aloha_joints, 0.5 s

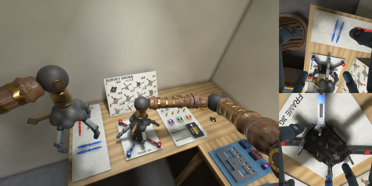R joints 33 64 -99 110 61 -91 78, 562 -30 48, 1 -1 -100, 100 1 1, 138, tips 0 -78 179, 143 0 160, 0 80 179, -142 0 161. L joints 70 93 -83 134 97 -93 -58, 495 293 320, 0 0 -100, 54 84 0, 150, tips 0 85 179, 85 0 179, 0 -85 179, -85 0 179. Torso joints 430. Base. Camera 116 170 852, 68 -28 -68, -33 -94 6
[1.214, 1.628, -1.451, 2.332, 1.691, -1.621, -1.018, 0.77, 0.000, 0.085, 0.179, 0.085, 0.000, 0.179, 0.000, -0.085, 0.179, -0.085, 0.000, 0.179, 0.583, 1.118, -1.736, 1.921, 1.071, -1.585, 1.365, 0.71, 0.000, -0.078, 0.179, 0.143, 0.000, 0.160, 0.000, 0.080, 0.179, -0.142, 0.000, 0.161, 0.430, 0.000, 0.000, 0.000]

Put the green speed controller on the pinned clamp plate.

[1.214, 1.629, -1.450, 2.333, 1.692, -1.621, -1.018, 0.77, 0.000, 0.085, 0.179, 0.085, 0.000, 0.179, 0.000, -0.085, 0.179, -0.085, 0.000, 0.179, 0.767, 1.175, -1.746, 2.007, 1.124, -1.589, 1.268, 0.49, 0.000, -0.056, 0.179, 0.146, 0.000, 0.157, 0.000, 0.057, 0.179, -0.146, 0.000, 0.157, 0.430, 0.000, 0.000, 0.000]
